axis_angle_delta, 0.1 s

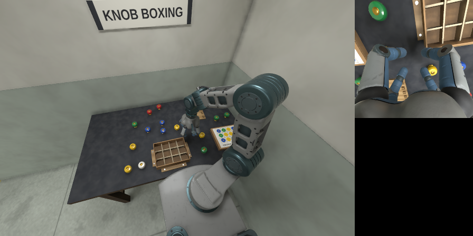R 395 -58 99, 1 -1 -100, 85 53 1, 54, tips 0 -36 158, 36 0 158, 0 36 158, -36 0 158. Base. Camera 13 140 742, 61 -19 -77, -30 -95 0

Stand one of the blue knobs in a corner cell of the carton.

position: 3.5 -4.3 0.0; rotation: -0.06 -0.20 -0.98 4.6; thumb: 0.0 0.0 0.0; index: 0.0 0.0 0.0; middle: 0.0 0.0 0.0; ring: 0.0 0.0 0.0
base: 0.0 0.0 0.0
